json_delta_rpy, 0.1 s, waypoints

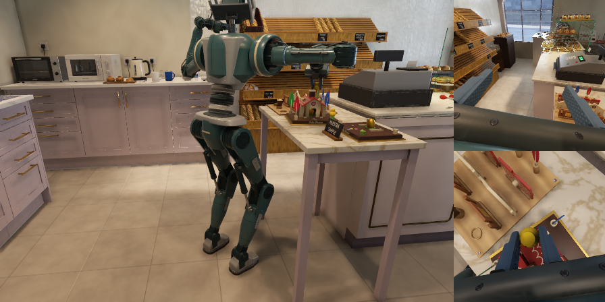R 409 -258 1027, 46 18 -87, 37 -93 0, 29. L 363 352 1353, 91 -39 -12, -41 -88 -24, 110. Base. Camera -1009 -1085 1226, 64 69 -34, 73 -68 -1

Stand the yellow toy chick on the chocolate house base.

{"right": {"position": {"x": -42.4, "y": -93.3, "z": 10.5}, "rotation": {"roll": 0.3, "pitch": 0.3, "yaw": -0.6}, "grip": 0.24}, "left": {"position": {"x": 0.0, "y": 0.1, "z": 0.1}}, "base": {"forward": 0.1, "left": -0.3, "turn_left": 0.0}}
